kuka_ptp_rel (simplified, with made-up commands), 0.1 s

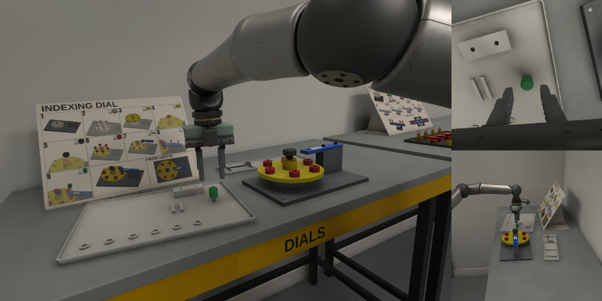R joints 21 71 -80 75 69 86 14, 370 -527 75, 0 0 -100, -95 31 0, 37. Torso joints 499. Camera 587 10 260, -42 -88 -22, -89 44 -6

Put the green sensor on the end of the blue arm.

PTP_REL {A1 0.01, A2 0.33, A3 0.39, A4 0.27, A5 0.22, A6 -0.54, A7 -0.15}
